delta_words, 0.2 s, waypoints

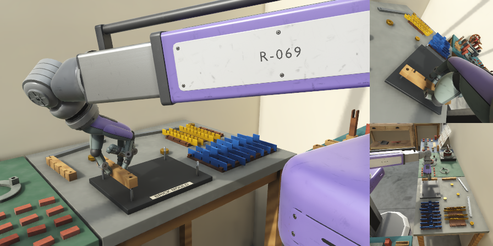R -153 275 634, 2 100 4, 78 -4 63, 15, tips 15 32 121, 24 62 123, 6 63 123, -8 29 64, -17 31 56. Base. Camera 337, 0 27 96, 100 1 0

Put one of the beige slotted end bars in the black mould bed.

R down 1 away 1 close 15t501512496i499493499m500495498r500500499l501500501
